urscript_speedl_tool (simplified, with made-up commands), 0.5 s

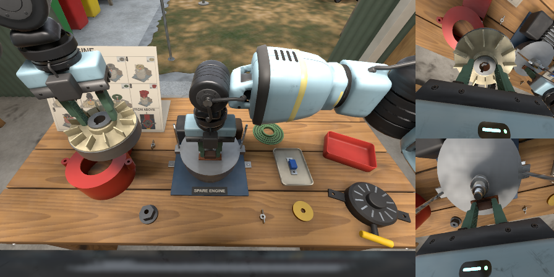R 7 405 271, 1 100 -1, 100 -1 -1, 31. L -229 265 266, 0 100 0, 97 0 25, 48. Base. Head 0 52. Camera 543, 0 79 62, 100 0 0

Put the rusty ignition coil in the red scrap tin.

right: speedl(in_tool([0.015, 0.079, -0.173, 0.00, 0.01, 0.06]), a=5)
right: rq_move(210)
left: speedl(in_tool([0.000, 0.000, 0.000, 0.00, 0.00, 0.00]), a=5)
left: rq_move(180)
set_base([0.000, 0.000, 0.000])
set_head([0.00, 0.00])
